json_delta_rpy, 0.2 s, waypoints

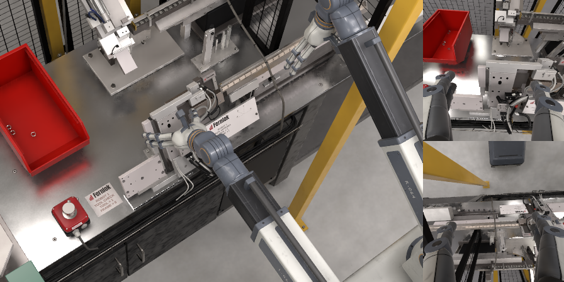R 637 -212 1246, 0 0 -100, 0 100 0, 126, tips 0 -75 146, 12 74 147, -12 74 147. L 748 146 1053, 75 0 -66, 1 -100 0, 126, tips 0 75 145, 12 -74 147, -12 -74 147. Camera 57 696 2743, 31 -32 -89, -59 -81 9

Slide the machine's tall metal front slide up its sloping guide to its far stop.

{"right": {"position": {"x": -0.2, "y": 0.1, "z": 0.1}}, "left": {"position": {"x": 4.3, "y": -3.5, "z": -5.3}, "rotation": {"roll": -0.1, "pitch": -1.4, "yaw": 0.0}}}
